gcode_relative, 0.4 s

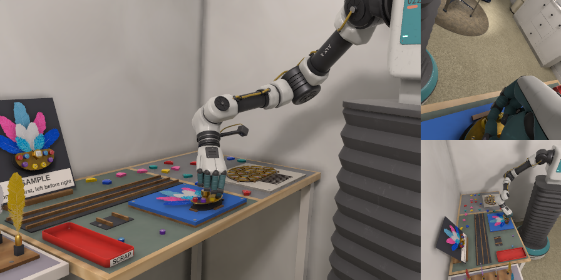R 302 -380 39, 0 -1 -100, 33 94 0, 0, tips 17 40 105, 20 51 106, 6 43 69, -10 41 61, -22 40 56. Base. Camera 843 558 391, -48 -86 -18, -88 48 4

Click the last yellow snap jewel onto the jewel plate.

G91 G1 X-0.5 Y0.0 Z-7.8
M100 (thumb) 0.8 3.9 -1.8
M100 (index) 1.1 -3.3 -2.1
M100 (middle) 0.1 0.1 -3.7
M100 (ring) 0.1 2.0 -4.0
M100 (little) 0.6 1.3 -2.5
